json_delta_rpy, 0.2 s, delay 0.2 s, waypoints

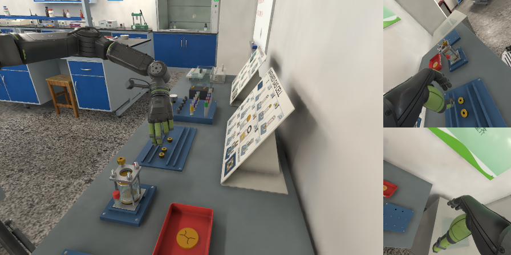R 501 -147 423, 0 0 -100, 100 0 0, 96, tips 15 -12 123, 21 106 124, 4 106 125, -13 107 122, -28 104 102. L 425 455 86, 12 -3 -99, -45 89 -8, 26, tips 15 -26 125, 24 -67 126, 6 -67 126, -10 -40 66, -21 -39 59. Base. Camera 787 -55 467, -38 79 -48, 90 44 1

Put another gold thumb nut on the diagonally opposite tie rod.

{"right": {"position": {"x": 0.3, "y": -0.4, "z": -0.1}, "rotation": {"roll": 0.1, "pitch": -0.1, "yaw": 0.0}}, "left": {"position": {"x": -2.6, "y": 8.9, "z": -35.4}, "rotation": {"roll": 0.1, "pitch": -0.6, "yaw": 22.0}, "grip": 0.26, "thumb": {"thumb_x": -0.1, "thumb_y": -0.1, "thumb_z": 0.0}, "index": {"index_x": 0.0, "index_y": 0.6, "index_z": 0.0}, "middle": {"middle_x": 0.2, "middle_y": 0.2, "middle_z": -0.2}, "little": {"little_x": -0.1, "little_y": 0.0, "little_z": -0.4}}, "base": {"forward": 0.2, "left": 0.0, "turn_left": -0.1}}
